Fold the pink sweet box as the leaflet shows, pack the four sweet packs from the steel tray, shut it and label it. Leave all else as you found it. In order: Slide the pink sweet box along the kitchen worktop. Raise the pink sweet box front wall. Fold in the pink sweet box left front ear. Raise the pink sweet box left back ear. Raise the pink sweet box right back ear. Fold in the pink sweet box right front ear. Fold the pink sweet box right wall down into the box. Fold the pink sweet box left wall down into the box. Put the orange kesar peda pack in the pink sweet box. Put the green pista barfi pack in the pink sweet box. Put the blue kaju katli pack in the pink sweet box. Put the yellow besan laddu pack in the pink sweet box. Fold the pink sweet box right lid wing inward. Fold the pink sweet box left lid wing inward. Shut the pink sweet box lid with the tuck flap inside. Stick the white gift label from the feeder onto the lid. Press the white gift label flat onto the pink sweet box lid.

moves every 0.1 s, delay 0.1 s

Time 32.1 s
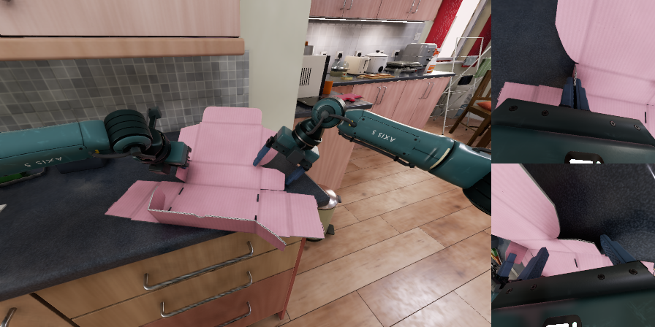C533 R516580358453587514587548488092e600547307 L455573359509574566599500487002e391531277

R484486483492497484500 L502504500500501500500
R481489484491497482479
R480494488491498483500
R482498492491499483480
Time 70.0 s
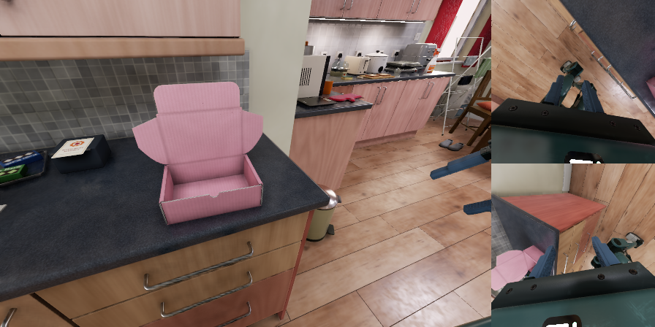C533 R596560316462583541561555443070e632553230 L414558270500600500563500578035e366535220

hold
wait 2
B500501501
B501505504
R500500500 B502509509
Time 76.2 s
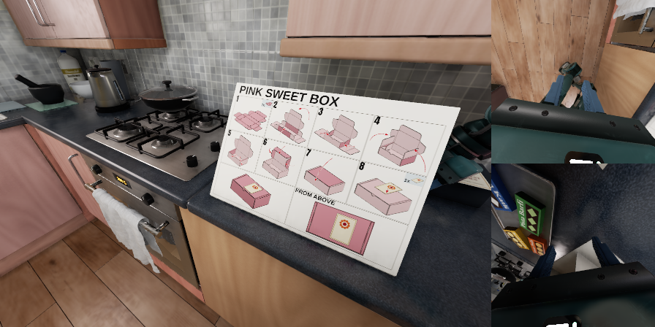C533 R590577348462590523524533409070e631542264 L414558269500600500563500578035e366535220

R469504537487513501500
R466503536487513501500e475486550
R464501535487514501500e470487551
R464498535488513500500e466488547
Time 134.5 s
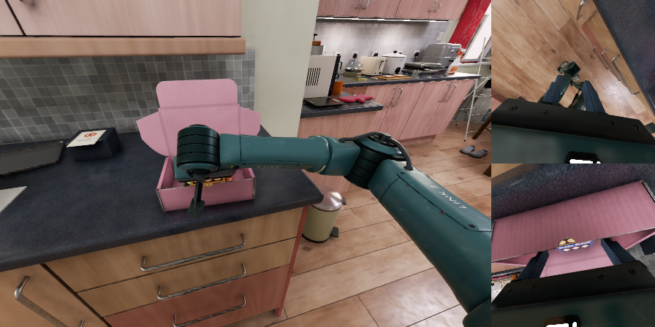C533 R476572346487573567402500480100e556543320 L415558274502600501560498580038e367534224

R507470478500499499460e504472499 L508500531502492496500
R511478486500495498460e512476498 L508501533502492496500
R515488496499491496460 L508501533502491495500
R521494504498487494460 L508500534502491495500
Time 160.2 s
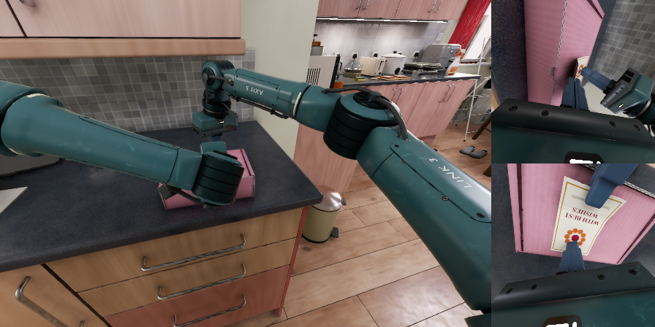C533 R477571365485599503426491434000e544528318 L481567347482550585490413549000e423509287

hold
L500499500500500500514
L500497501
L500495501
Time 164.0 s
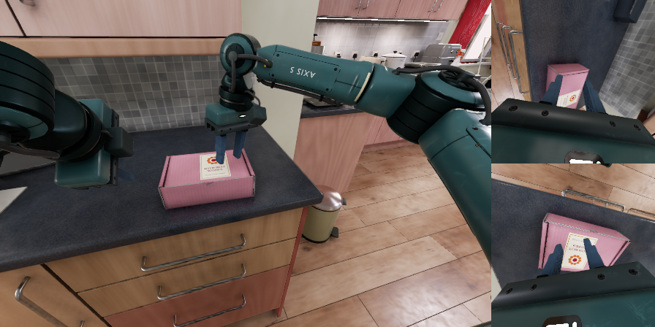C533 R495559343485599502426490434040e573520315 L445549323487574566485433573040e385505254

R539484491
R529488493
R519492496
R509497498
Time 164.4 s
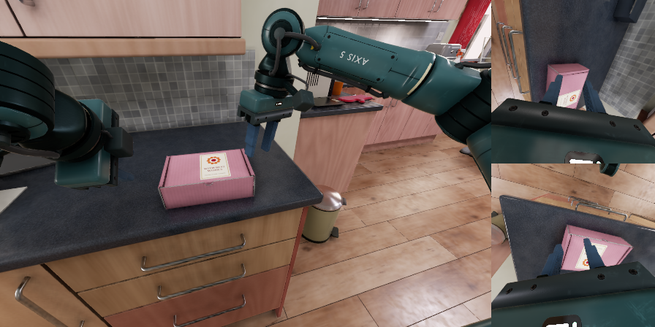C533 R510552340485599502426490434040e585519311 L445549323487574566485433573040e385505254

hold
hold
hold
hold
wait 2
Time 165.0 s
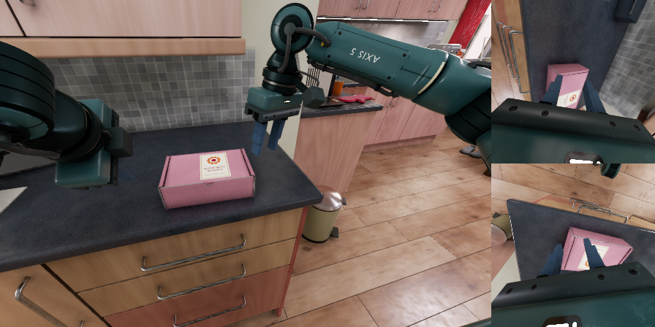C533 R510552340485599502426490434040e585519311 L445549323487574566485433573040e385505254

R500500500501500500500
hold
hold
hold
hold
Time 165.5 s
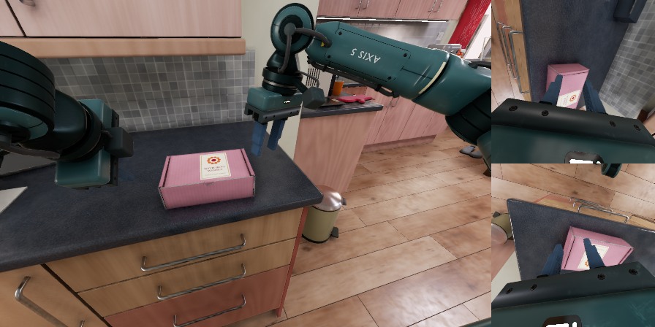C533 R510552340485599503426491434040e585519311 L445549323487574566485433573040e385505254

hold
hold
hold
hold
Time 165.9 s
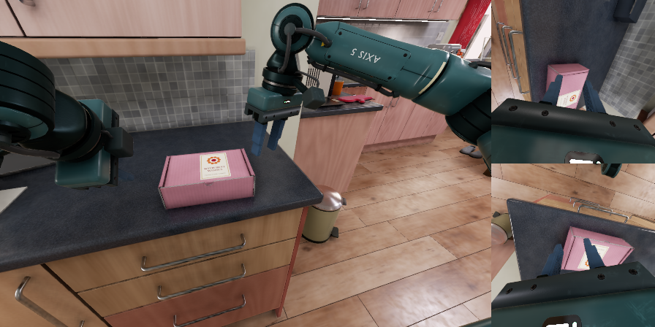C533 R510552340485599503426491434040e585519311 L445549323487574566485433573040e385505254

done
